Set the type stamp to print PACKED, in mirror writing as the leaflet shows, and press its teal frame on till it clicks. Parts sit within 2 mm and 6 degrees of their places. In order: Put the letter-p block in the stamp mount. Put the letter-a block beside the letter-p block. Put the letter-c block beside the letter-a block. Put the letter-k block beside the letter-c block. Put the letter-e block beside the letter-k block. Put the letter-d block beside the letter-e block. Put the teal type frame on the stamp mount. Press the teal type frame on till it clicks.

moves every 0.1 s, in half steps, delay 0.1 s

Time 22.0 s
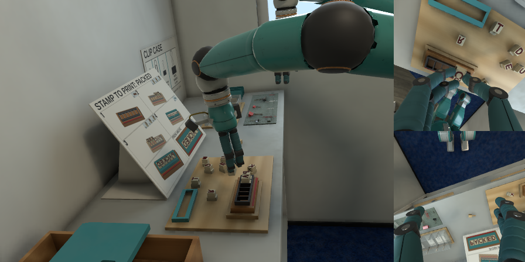C520 R562559496500600500451500413126t500425646i512574647m488574647e617512546 L511589427510599498493503600007t500514645i512486647m488493644e547519368

L509500489500582497500
L510500490497582497500
L511502489497582497500
L511500489497584497500
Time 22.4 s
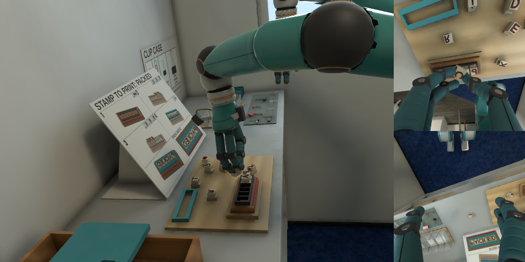C520 R562559496500600500451500413126t500425646i512574647m488574647e617512546 L513589424508599489559504581007t500514645i512486647m488493644e547520367

L510500487496584499500
L510502490496580499500e504496493
L510504490496572499500e506494492
L507506493499554499500
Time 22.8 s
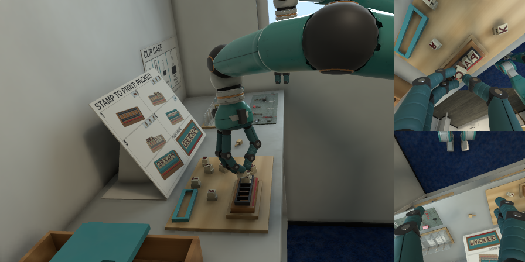C520 R562559496500600500451500413126t500425646i512574647m488574647e617512546 L515589422502599484592505540007t500514645i512486647m488493644e548520366

L506512494499534499500
L503520497500516500500
L501526499
L500516500500500500500
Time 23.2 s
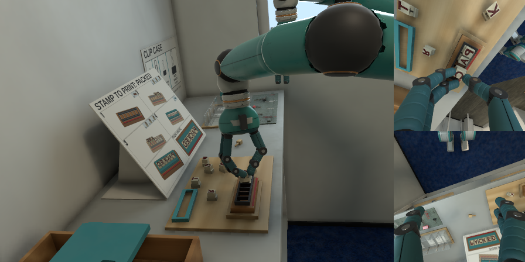C520 R562559496500600500451500413126t500425646i512574647m488574647e617512546 L516593421499599483598504518007t500514645i512486647m488493644e548520365

hold
L500500500
hold
L500502500
L499506501
L500508503
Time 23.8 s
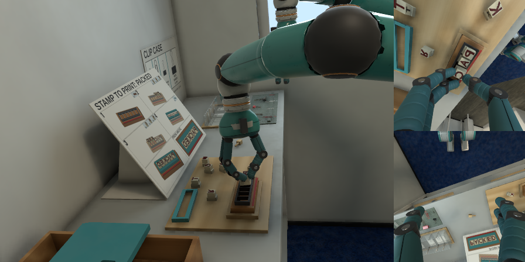C520 R562559496500600500451500413126t500425646i512574647m488574647e617512546 L516594421499599483598504518007t500514645i512486647m488493644e548521365

L499506504501500501500
L496504504
L499502504501500507500t500494498i500512495
L503502503505500511500
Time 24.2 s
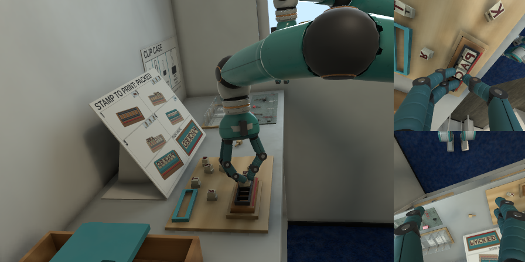C520 R562559496500600500451500413126t500425646i512574647m488574647e617512546 L515595422498599483598505518007t500514645i512486647m488493644e548521365

L503504497515500510500
L502506493523500503500
L500508492521500499500
L500508492517502497500
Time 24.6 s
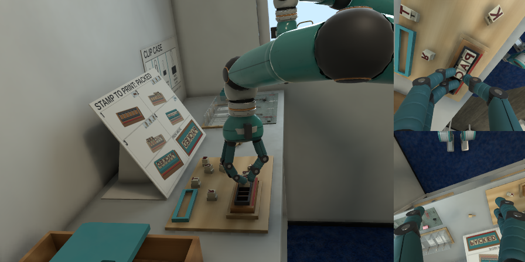C520 R562559496500600500451500413126t500425646i512574647m488574647e617512546 L516596421493599493598509519007t500514645i512486647m488493644e551522359

L500508494
L501504499504500499500t500494498i500510496
L500504500t500497499i500505498
Lt500501500i500499500
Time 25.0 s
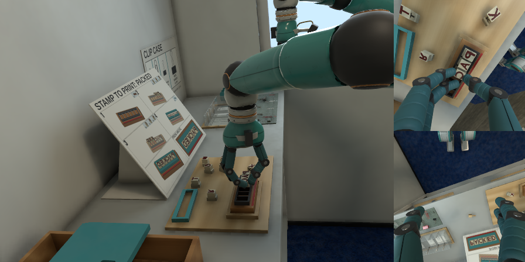C520 R562559496500600500451500413126t500425646i512574647m488574647e617512546 L516598421494600501598506519008t500514645i512486647m488493644e553523355

Lt500502500i500498500m500498500
Lt500503500i500497500m500496500
Lt500504500i500496500m500495501
Lt500505500i500495500m500492502
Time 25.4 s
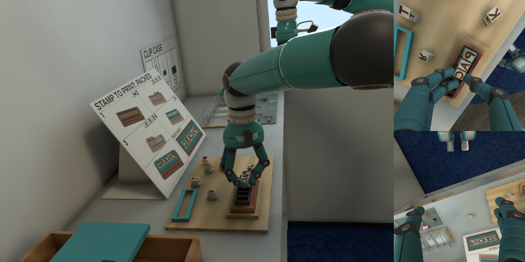C520 R562559496500600500451500413126t500425646i512574647m488574647e617512546 L516598421494600501598506519012t500517645i512483647m488491644e553523355

Lm500492502
Li500498500m500492502
hold
Lt500501500i500500499m500496501
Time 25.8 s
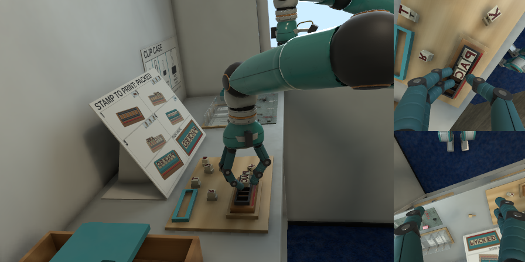C520 R562559496500600500451500413126t500425646i512574647m488574647e617512546 L516598421494600501598506519022t500521645i512479647m488484646e553523355

hold
hold
hold
L500478500
L503458503
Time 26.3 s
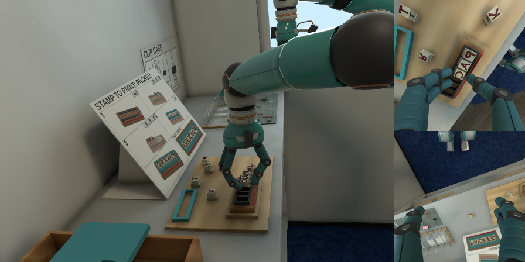C520 R562559496500600500451500413126t500425646i512574647m488574647e617512546 L516597421494600501598505519025t500522645i512479646m488480646e553523355

L505466520499494499500
L508486543500486497500
L513496571499476496500e469488560
L518498594499470493500e463486580
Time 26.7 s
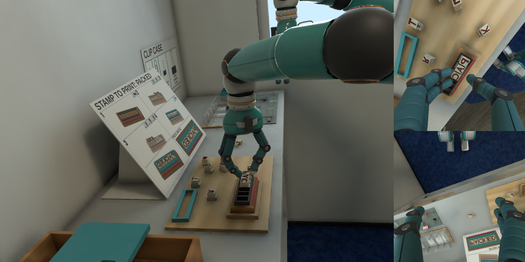C520 R562559496500600500451500413126t500425646i512574647m488574647e617512546 L518592429496600500596504529025t500522645i512479646m488480647e550521361

L521504602500470494500e463492589
L520514595500470494500e469500583
L514526570500478497500e479502565
L509532544501486499500e485512542
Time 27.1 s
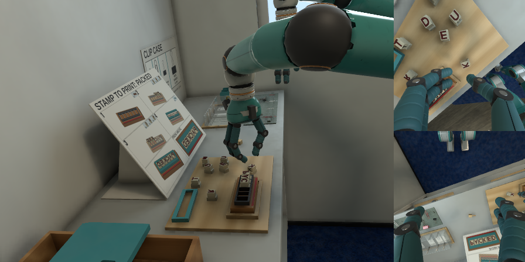C520 R562559496500600500451500413126t500425646i512574647m488574647e617512546 L521594448500600499588501547025t500522645i512479646m488480647e544520376

L504520521e494506517
Le499502504
hold
hold
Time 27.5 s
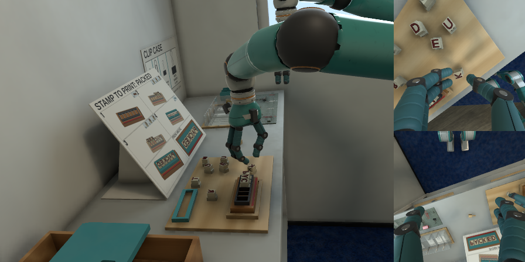C520 R562559496500600500451500413126t500425646i512574647m488574647e617512546 L522597452500600500586500551025t500522645i512479646m488480647e542521382

L499516499499498501500
L499532499
L500530500500498500500
L500520500t500496500i500503500m500504500
